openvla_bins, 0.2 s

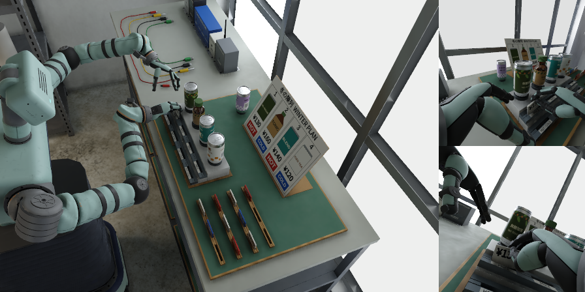R -178 -135 1418, 43 11 90, 85 -39 -36, 0, tips 16 55 91, 19 62 106, 3 61 106. L -212 -228 1430, 4 99 11, -99 5 -10, 74, tips 13 5 105, 18 -80 107, 4 -84 106. Base. Camera 1089, 4 -63 -78

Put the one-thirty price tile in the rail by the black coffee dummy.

129 131 130 142 124 132 0 128 128 128 128 128 128 128 128 128 128 128 128 128 128 128 236 128 128 128 128 128 128 128 128 128 128 128 128
